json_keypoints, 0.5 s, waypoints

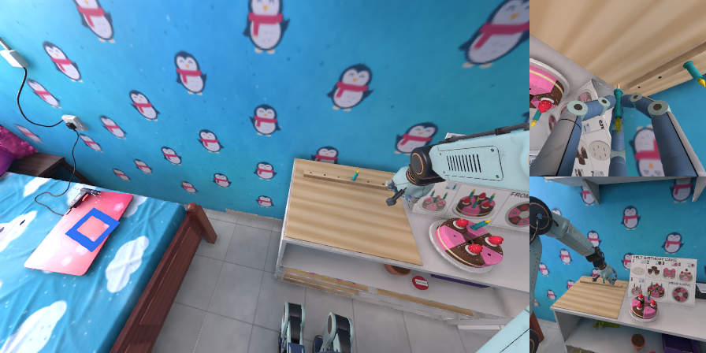R 499 -156 125, 38 -30 -88, 90 35 27, 9, tips 0 -12 146, 12 6 146, -11 6 146. Base. Camera 58 226 615, 63 14 -77, 21 -98 0
{"arm": {"points": [453.6, -120.1, 230.1, 485.9, -160.7, 121.0, 511.8, -150.5, 128.7], "thumb": [0.0, -11.7, 146.2], "index": [11.7, 6.4, 145.9], "middle": [-10.6, 6.0, 145.5]}, "base": [0.0, 0.0, 0.000]}

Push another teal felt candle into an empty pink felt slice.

{"arm": {"points": [404.3, -216.0, 231.2, 427.8, -260.1, 121.7, 447.0, -257.0, 126.3], "thumb": [0.0, -4.2, 142.8], "index": [1.6, 0.3, 141.0], "middle": [-3.1, 1.6, 142.0]}, "base": [0.0, 0.1, 0.000]}
